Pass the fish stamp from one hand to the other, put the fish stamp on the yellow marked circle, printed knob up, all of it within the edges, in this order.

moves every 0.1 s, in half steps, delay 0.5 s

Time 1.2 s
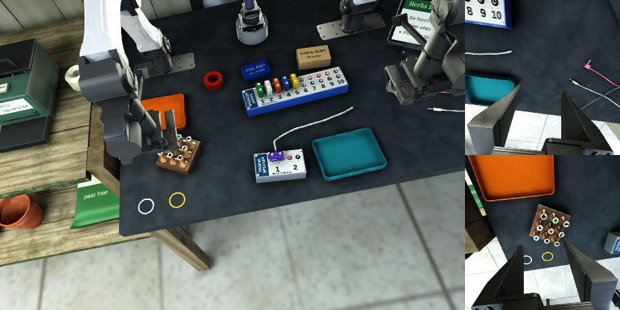C560 R434659354500600503599500515075 L580660378499600502599501516075

hold
R498498500498498498500 L490498499498504502500
R494494501495492493495 L472492497492510503495
R494492503491484489500 L444488494485518506500
R492488503488478485495 L416480493481524512500
R494488499486472482500 L400478491478528514500
R492488499484470480496 L401480489478530514493
R494490501484470480500 L403482489478530514500
R494490501484470480496 L401484489478530514500
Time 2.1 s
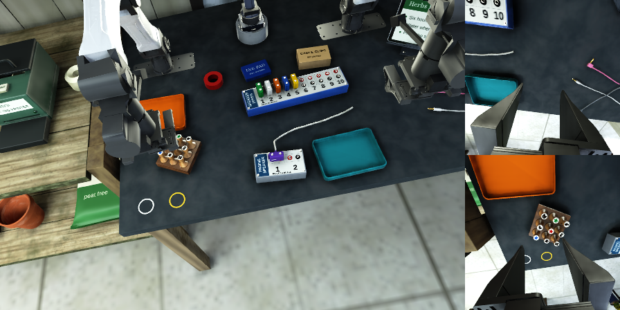C560 R433659355503600501598497520070 L575660377497600498599503510070

R496492500484470480500 L399482489476532515500
R494494499484470480497 L397482488476532515493
R494496501486470480500 L396482490478530514500
R494498501486468480496 L394484490478530514500
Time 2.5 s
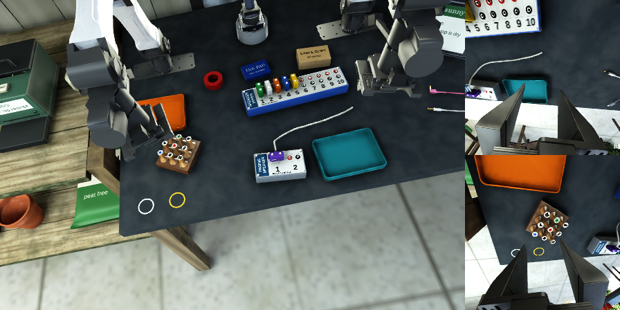C560 R432657354516599494591487539062 L556657374487598486599512490063

R494500501484468480500 L395490488478532514500
R494502501484470480496 L397500488480530514493
R494506503486470478500 L395502486480530514500
R495514506490470479496 L395496484480532514500
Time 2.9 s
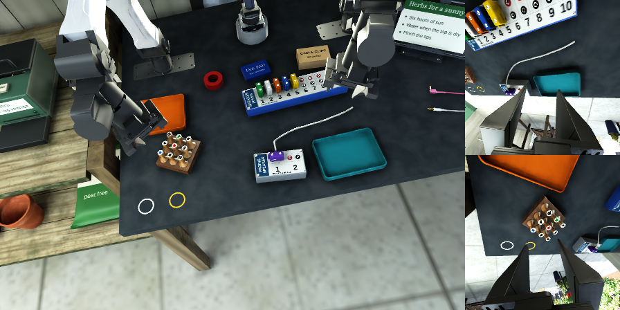C560 R431657354530595490579481558055 L536654371474593476593518468056

R495518508492470479500 L393496484478532514500
R495520508492470479495 L391498484478532516494
R495522508490470479500 L391502486478532516500
R495522508490472479500 L395500486476530513500
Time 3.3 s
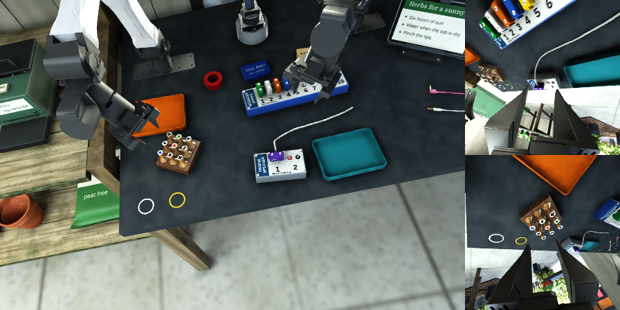C560 R430658355545589490562477575047 L516652369460586469583520448049

R495518506494476481500 L395500486476530513500
R498512504496482485500 L393500488476532515493
R498506500497490492500 L392504490478532516500
R498502496496496496500 L392508492478532514494
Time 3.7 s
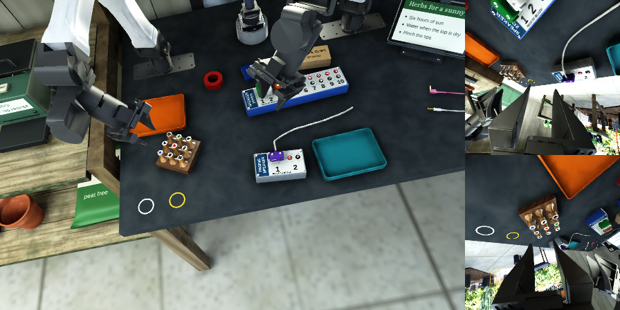C560 R429660355558581494541477588038 L497652366446577467569518430043

L392508492478530514500
L392508494478530514500
L400512495480528514500
L416520497483524510500
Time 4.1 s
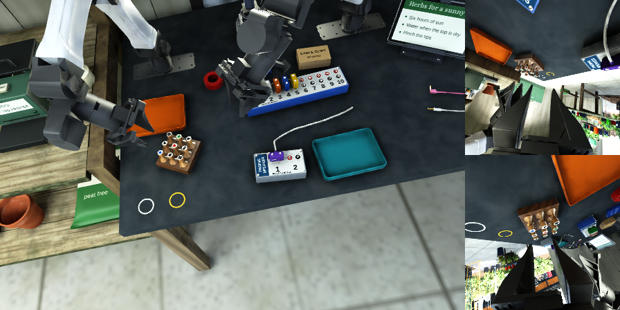C560 R428663356565576499527478594038 L477652364433567468552512415036

L442530497489518507500
L468536502496510502500
L484532502
L490520501
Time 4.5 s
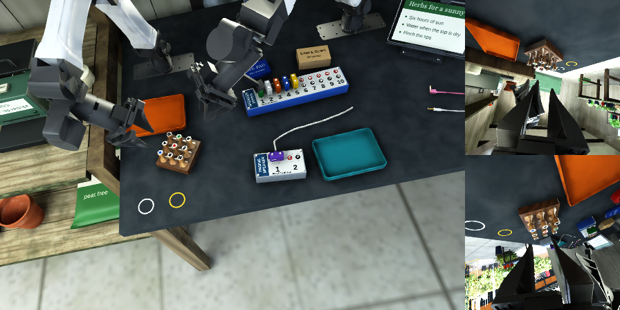C560 R428663356566575499527478594038 L458654362422556473535503406030

hold
L496518504
hold
hold
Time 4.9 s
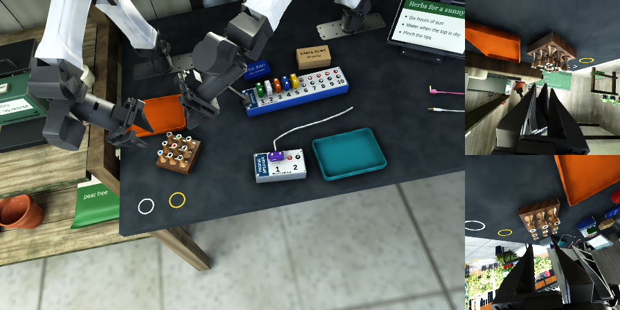C560 R428663356566575499527478594038 L451659362419554476528500404030

L496536500504498496500
L499554494508494497500
L497566492510492497500
L493568493508492497500
L495560491506494499500
L497552492
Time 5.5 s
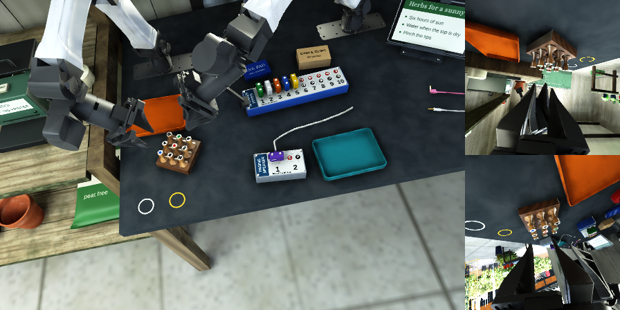C560 R428663356566575499527478594038 L450660361419553475529499404030

L496542500
L502538496
L502532498
hold
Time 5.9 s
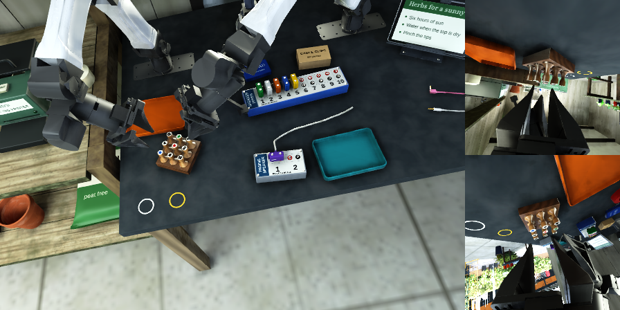C560 R428663356566575499527478594038 L450669359420555474533504406030

L502512500500500498500
L500502498500500500500
L500500496
hold
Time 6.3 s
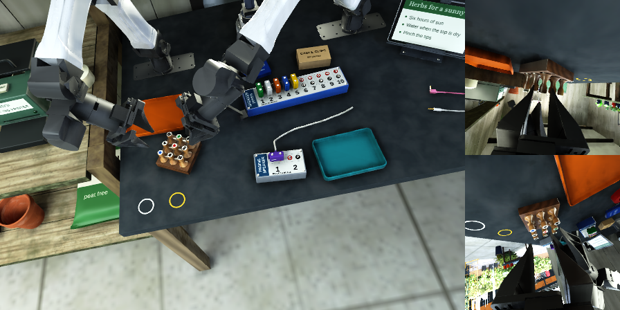C560 R428663356566575499527478594038 L449673359420555474533504406030

hold
L500498498500500500496
hold
L498500500500500500496
hold
L500498498500500500496
hold
L498500498500500500496
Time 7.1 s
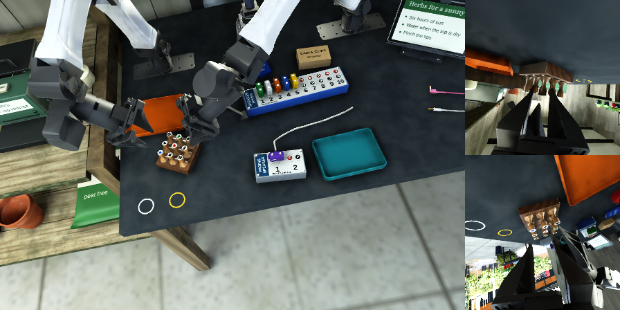C560 R428663356566575499527478594038 L449673359420555474533504406026

hold
L498498500500500500496
hold
L500500496500500500497
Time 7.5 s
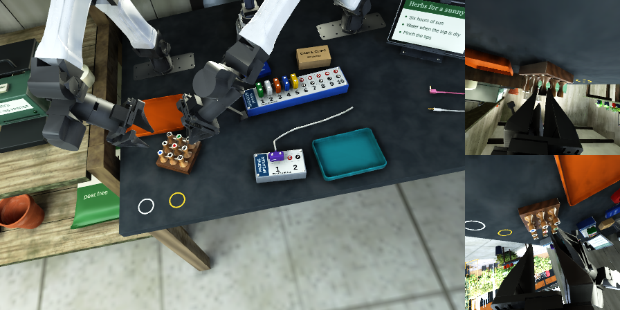C560 R428663356566575499527478594038 L449673359420555474533504406018

L500500498500500500506
R506504501500496496500 L496488500498500502500
R516504504499490492500 L496468498
R525506507497484490500 L499448494496500504500
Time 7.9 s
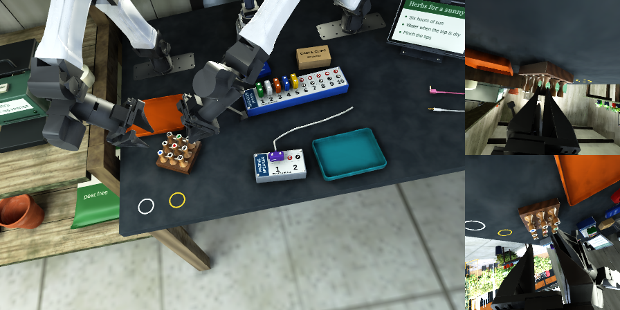C560 R428663356566575499527478594038 L449673359420555474533504406013

R537506508494478485500 L498430496
R545508511492474481500 L496412498
R547508511492472479500 L503394490495502506500
R545504509490470479500 L509398493496510504500
R544500505488470481500 L521426492498518502500
R538498502488476483500 L529452491498520502500
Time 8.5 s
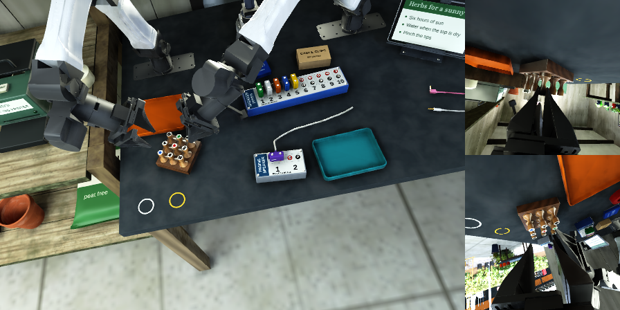C560 R431663356569573502519480596038 L449671359420555475533504406013

R528496499491482487500 L525474491498518502500
R520498498495488491500 L519490494500514502500
R512500497499494494500 L511496495500508502500
R508500499
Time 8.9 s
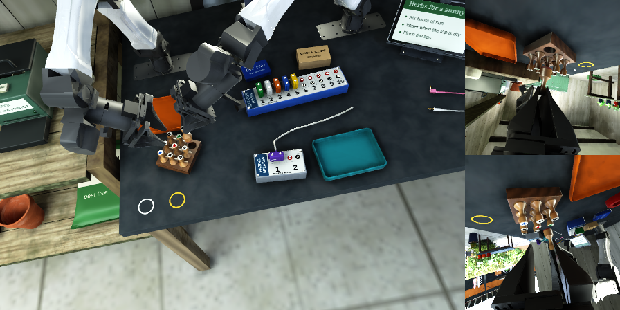C560 R439663358576564511497487599038 L450657359419555478529504404013

hold
R504500498500498498500
hold
hold
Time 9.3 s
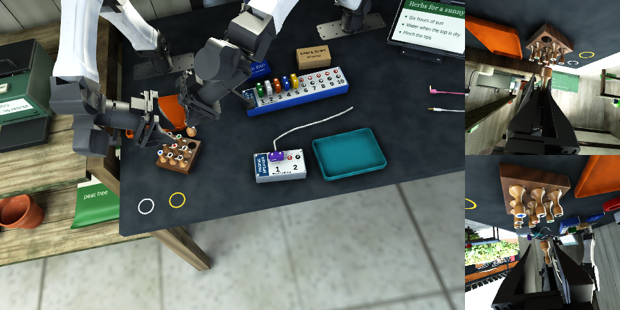C560 R444663358579559516486493599038 L454653357417554486518503402013

R512496499498498496500
R522492500499496494500
R528490501499496494500
R532492502499494494500
R532498504501494494500
R530504503
